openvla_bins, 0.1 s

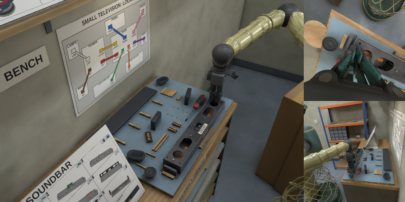R 301 -20 1318, 1 79 62, -38 57 -73, 7. Base. Camera 897, -1 -78 -62

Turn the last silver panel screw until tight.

130 127 129 129 160 153 0 128 128 128
